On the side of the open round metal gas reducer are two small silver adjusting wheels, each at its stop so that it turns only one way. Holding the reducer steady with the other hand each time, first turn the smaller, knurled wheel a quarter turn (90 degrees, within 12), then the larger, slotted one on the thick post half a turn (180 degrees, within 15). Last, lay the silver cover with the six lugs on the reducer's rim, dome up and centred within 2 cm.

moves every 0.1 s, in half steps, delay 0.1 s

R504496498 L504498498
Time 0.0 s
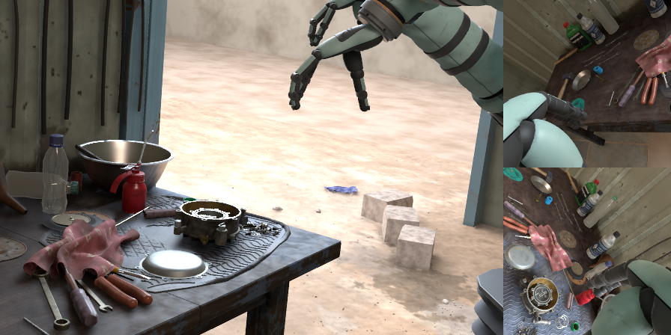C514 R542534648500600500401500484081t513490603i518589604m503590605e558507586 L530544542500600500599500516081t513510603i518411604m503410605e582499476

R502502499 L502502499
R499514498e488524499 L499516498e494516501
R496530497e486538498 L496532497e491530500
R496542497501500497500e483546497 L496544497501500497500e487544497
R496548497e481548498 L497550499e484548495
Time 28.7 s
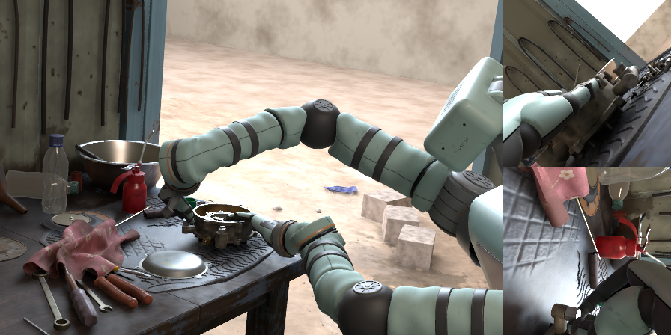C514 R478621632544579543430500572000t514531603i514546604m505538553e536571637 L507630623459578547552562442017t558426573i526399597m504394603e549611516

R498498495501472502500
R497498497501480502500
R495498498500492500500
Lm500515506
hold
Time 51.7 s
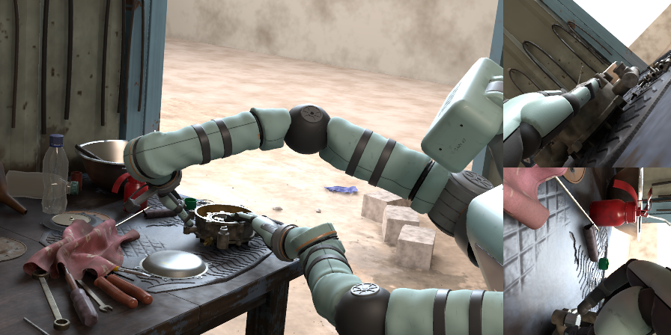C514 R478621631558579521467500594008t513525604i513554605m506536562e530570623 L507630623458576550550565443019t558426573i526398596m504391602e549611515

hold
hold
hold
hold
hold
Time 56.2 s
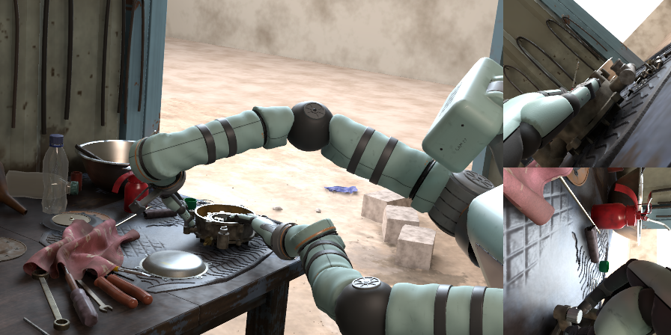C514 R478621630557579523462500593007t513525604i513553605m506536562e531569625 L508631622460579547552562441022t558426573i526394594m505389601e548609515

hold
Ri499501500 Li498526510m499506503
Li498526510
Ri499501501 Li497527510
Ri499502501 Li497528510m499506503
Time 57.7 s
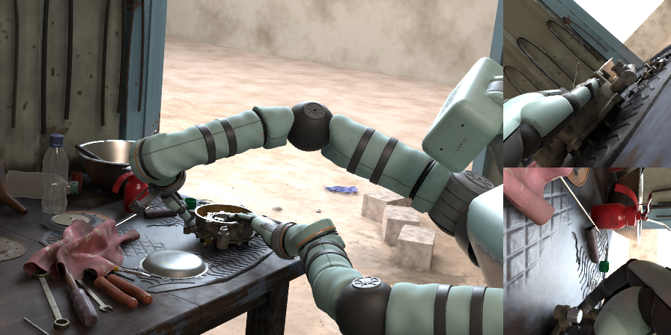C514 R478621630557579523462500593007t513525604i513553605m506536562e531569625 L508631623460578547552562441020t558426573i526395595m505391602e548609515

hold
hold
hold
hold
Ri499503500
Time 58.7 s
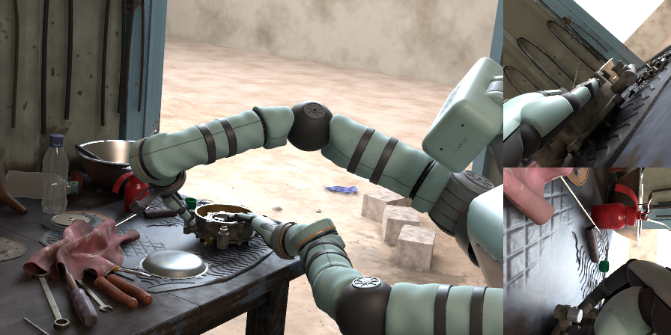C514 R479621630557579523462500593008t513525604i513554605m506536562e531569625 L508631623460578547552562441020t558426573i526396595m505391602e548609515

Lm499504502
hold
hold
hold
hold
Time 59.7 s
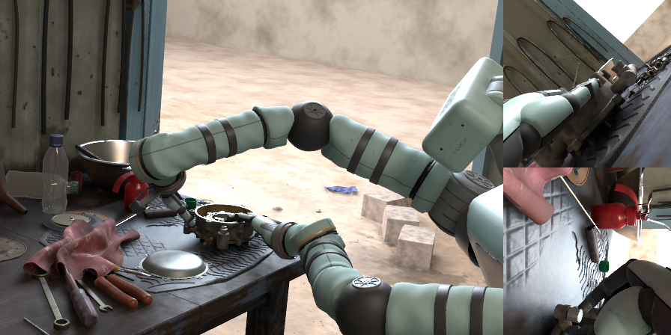C514 R479621630557579523462500593008t513525604i513554605m506536562e531569625 L508631623460578547552562441020t558426573i526396595m505391602e548609515

Ri499501501
hold
Lm499503502
hold
hold
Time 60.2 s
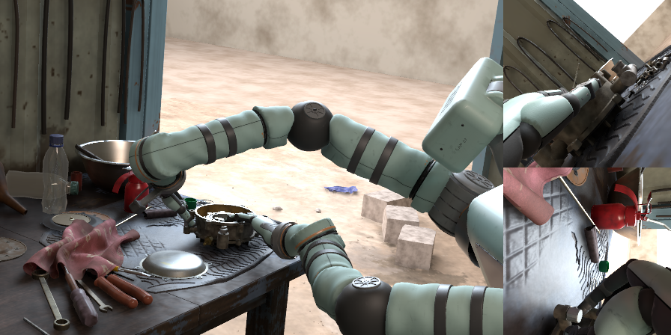C514 R478620630557579523462500593008t513525604i513554606m506536562e531569625 L508631623460578547552562441020t558426573i526396595m505391602e548609515

hold
hold
hold
Ri500502500
hold
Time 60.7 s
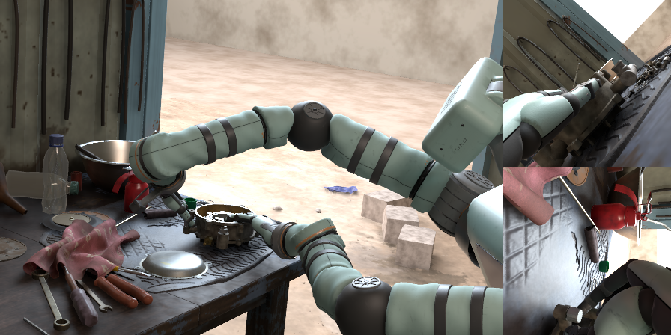C514 R478620630557579523462500593008t513525604i513554606m506536562e531569625 L508631623460578547552562441020t558426573i526396595m505390602e548609515

hold
hold
Ri499501500
hold
hold
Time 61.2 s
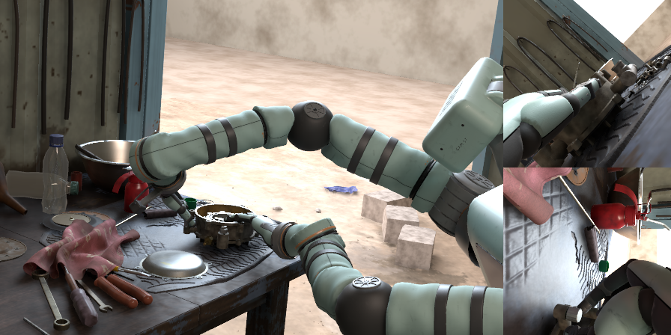C514 R479620630557579523462500593008t513525604i513554605m506536562e531569625 L508631623460578547552562441020t558426573i526396595m505390602e548609515

hold
hold
hold
hold
hold
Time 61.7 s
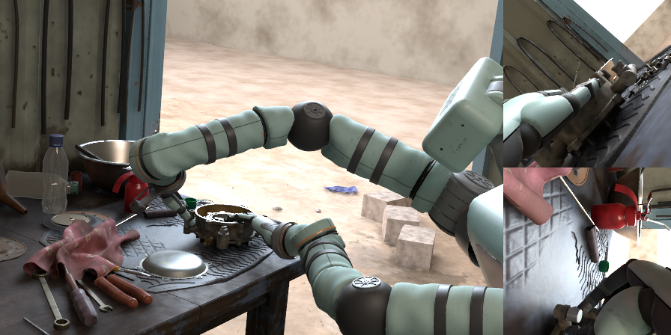C514 R479620630557579523462500593008t513525604i513554605m506536562e531569625 L508631623460578547552562441020t558426573i526396595m505390602e548609515

hold
Ri499501500
Lm499504501
hold
hold
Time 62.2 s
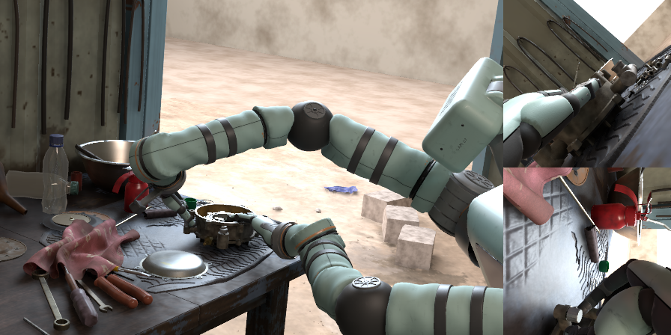C514 R479621630557579523462500593008t513525604i513554605m506536562e531569625 L508631623460578547552562441020t558426573i526396595m505391602e548609515

hold
hold
hold
Lm499503502
hold
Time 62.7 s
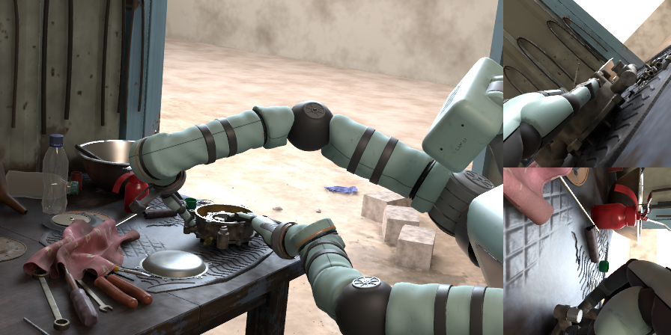C514 R479621630557579523462500593008t513525604i513554605m506536562e531569625 L508631623460578547552562441020t558426573i526396595m505391601e548609515

hold
hold
hold
Li496532510
hold
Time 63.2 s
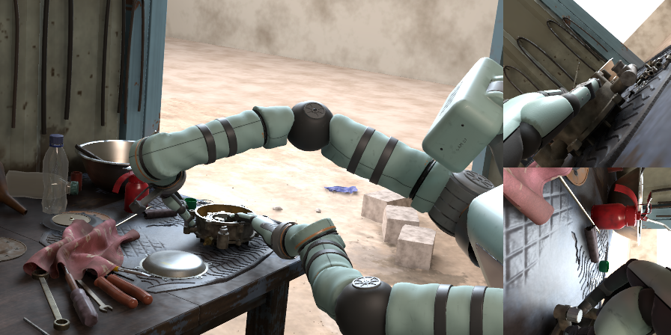C514 R479620630557579523462500593008t513525604i513554605m506536562e531569625 L508631623460578547552562441020t558426573i526396595m505391601e548609515

Lm498503502
hold
Li497532510
Lm499503502
hold
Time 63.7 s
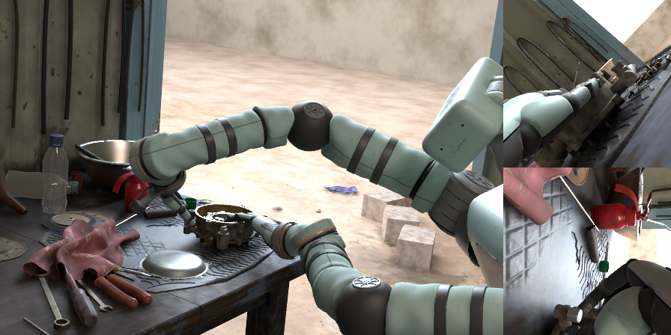C514 R479620630557579523462500593008t513525604i513554605m506536562e531569625 L508631623460578547552562441020t558426573i526396595m504391602e548609515

hold
Lm500503502
hold
hold
hold
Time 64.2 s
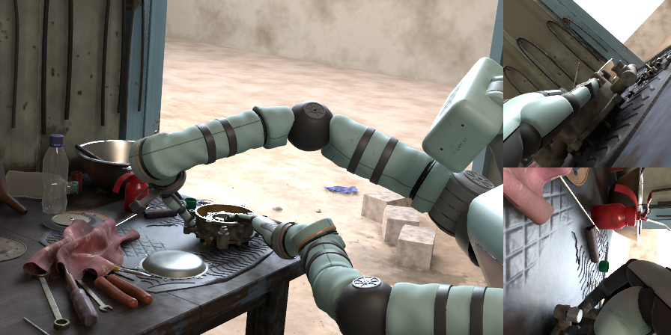C514 R479620630557579523462500593008t513525604i513554605m506536562e531569625 L508631623459578547552562441020t558426573i526396595m504390602e548609515

hold
Ri499501501 Li497532510
Lm499504502
hold
hold
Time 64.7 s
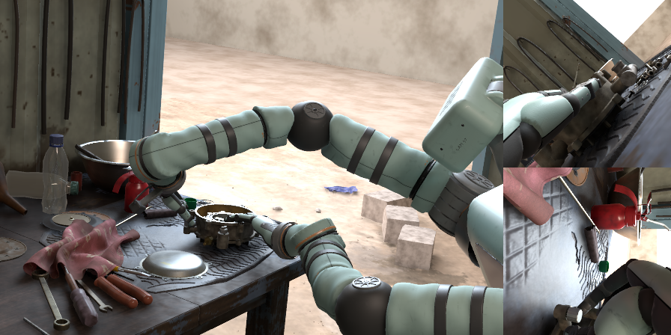C514 R479620630557579523462500593008t513525604i513554606m506536562e531569625 L508631623459578547552562441020t558426573i526396595m505390602e548609515

Ri499501500
hold
hold
Ri499501499 Lm500504501
hold
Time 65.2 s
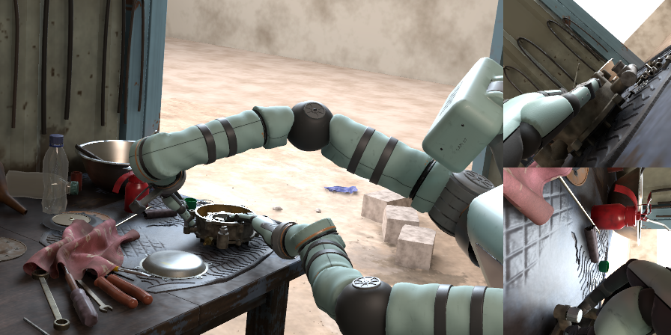C514 R478620630557579523462500593008t513525604i513553606m506536562e531569625 L508631623459578547552562441020t558426573i526396595m505391602e548609515

hold
hold
Lm499503502
Lm499502502
hold
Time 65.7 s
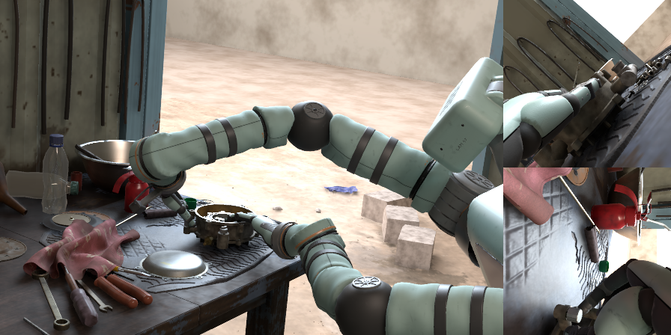C514 R479620630557579523462500593008t513525604i513554605m506536562e531569625 L508631623460578547552562441020t558426573i526396595m505391601e548609515

hold
hold
hold
hold
Li497533510
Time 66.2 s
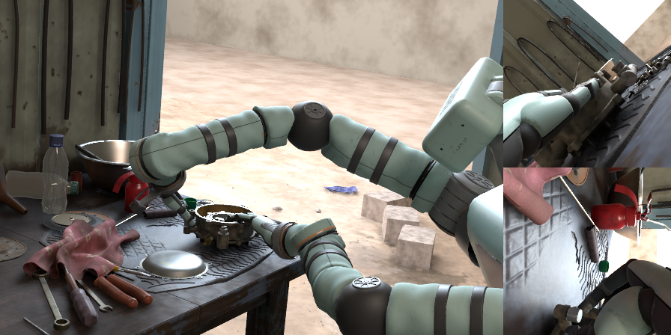C514 R479620630557579523462500593008t513525604i513554605m506536562e531569625 L508631623459578547552562441020t558426573i526396595m505390602e548609515

Ri499501501
hold
hold
Lm499503501
hold
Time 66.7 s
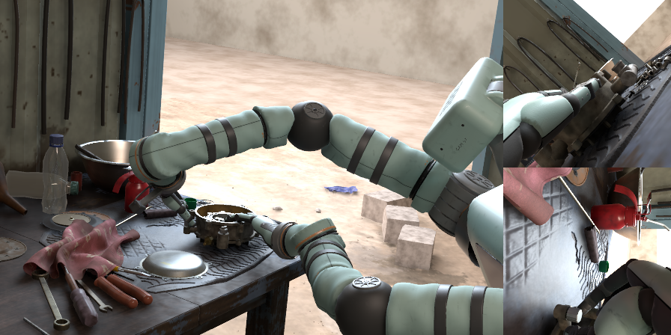C514 R479620630557579523462500593008t513525604i513554606m506536562e531569625 L508631622459578547552562441020t558426573i526396595m505391602e548609515

hold
hold
Ri500501500
hold
hold
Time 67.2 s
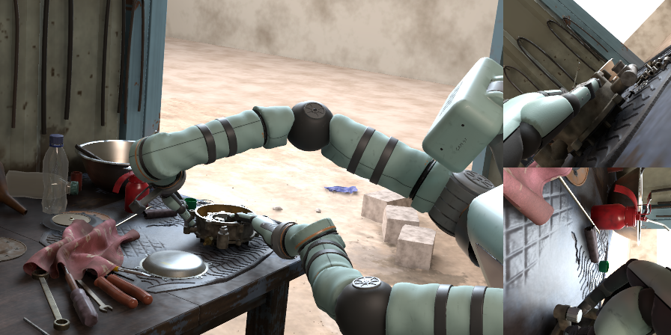C514 R479620630557579523462500593008t513525604i513553606m506536562e531569625 L508631623460578547552562441020t558426573i526396595m505391601e548609515

R502500504t500504500i500494500
R502502504500502500500
Rt500504500i500494500
R503500501t500504500i500500499
Rt500504500
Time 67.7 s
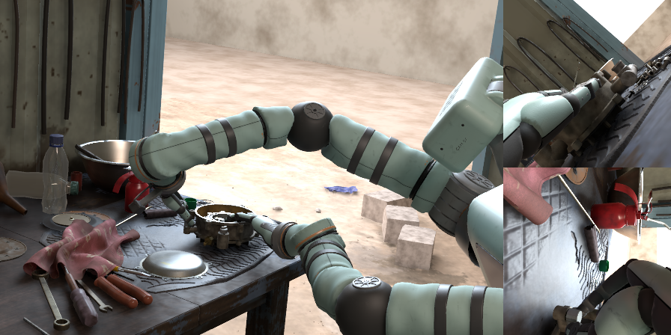C514 R479621631557579523463500593002t513528604i513550606m506536562e531569625 L508631623459578547552562441020t558426573i526396595m505391601e548609515

Rt500501500i500499499
Rt501508497i502486496m500500499 Lm499502502
Rt502518492i504476490m500500497
Rt503525487i506470485
Rt502518493i504479491m500500497
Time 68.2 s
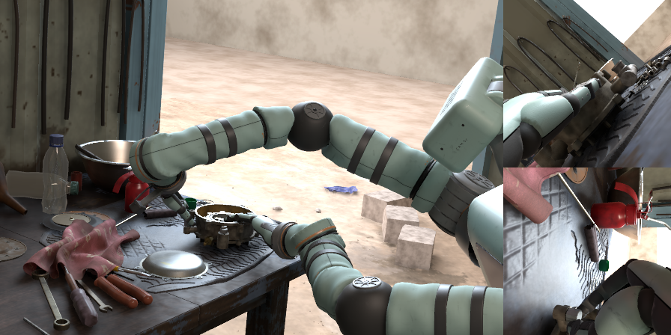C514 R479621631557579523463500593000t513531604i514547605m506536561e531569625 L508630623459578547552562441020t558426573i526396595m505390602e548609515

Rt502520491i504478489m500500497
Rt503522490i505476488
R497498497499498498500t504524488i505475486m500500497
R496498495500492500500t505524488i505475486 L498520501m500503501
R496498495500488500500m500500497
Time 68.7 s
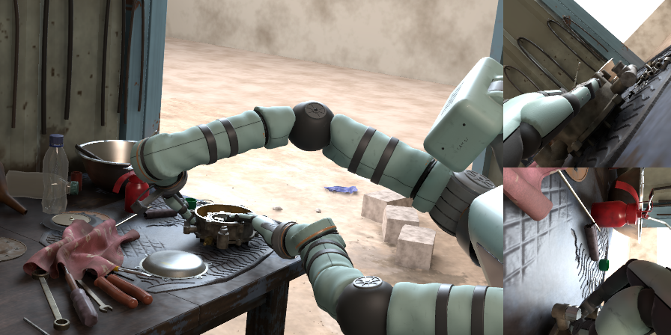C514 R479621631557579524462500592000t511533603i514545605m506537557e531570626 L508630623459578547552562441020t558426573i526396595m504390602e548609515

R496498495498486501500t505523489
R496498495500488500500
R496498495500494500500m500501498
hold
Li497533509m500502501
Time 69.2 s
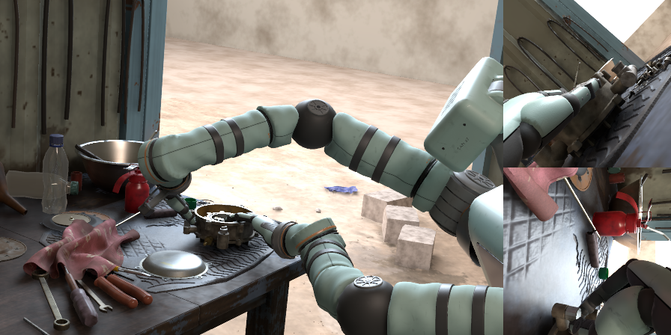C514 R479621631555579528454500589000t512533603i514545605m506537554e533569629 L508630623459578547552562441020t558426573i526396595m504391602e548609515

hold
hold
hold
Lm500501500
hold
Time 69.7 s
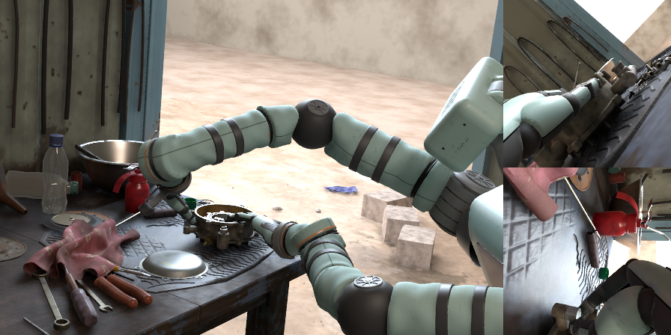C514 R479621631555579528454500589000t512533603i514545605m506538553e533569629 L508630623459578547552562441020t558426573i526397595m504391602e548609515

Li498533509
hold
Lm501501501
hold
hold
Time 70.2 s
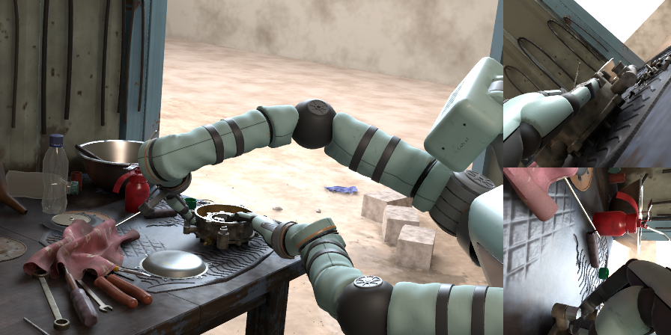C514 R479621631555579528454500589000t512533603i514545605m506538553e533569629 L508630623459578547552562441020t558426573i526397595m505391601e548609515

Rt505523488 Lm500501501
hold
hold
hold
hold
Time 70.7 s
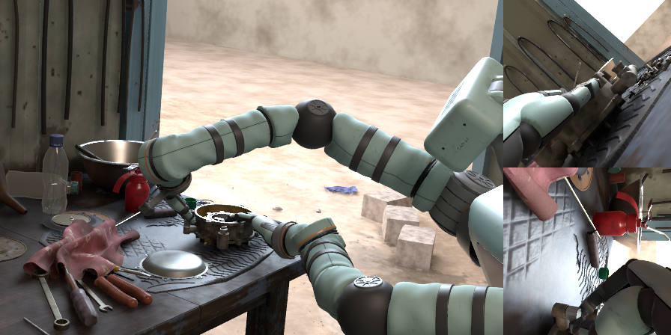C514 R479621631555579528454500589000t512533603i514545605m506538553e533569629 L508630623459578547552562441020t558426573i526397595m505391602e548609515

hold
hold
hold
Lm499501500
hold
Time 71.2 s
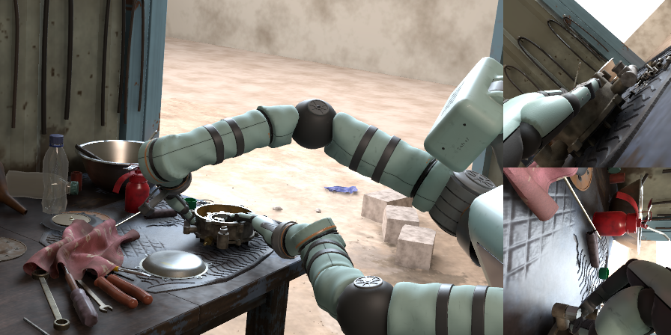C514 R479621631555579528454500589000t512533603i514545605m506538553e533569629 L508630623459578547552562441020t558426573i526397595m505391602e548609515

Rt506523489
hold
hold
Li498532509
hold
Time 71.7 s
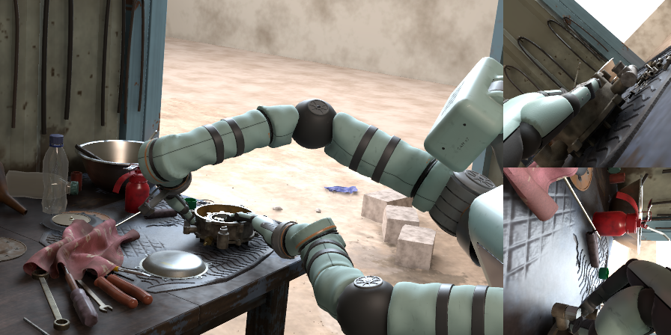C514 R479621631554579528454500589000t512533603i514545605m506538553e533569629 L508630623459578547552562441020t558426573i526397595m505391601e548609515

hold
Lm500501501
hold
hold
Lm500501501
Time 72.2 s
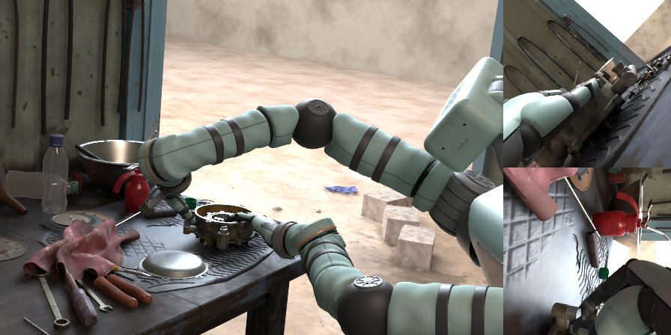C514 R479621631555579528454500589000t512533603i514545605m506538553e533569629 L508630623459578547552562441020t558426573i526397595m505391602e548609515

hold
hold
hold
hold
hold
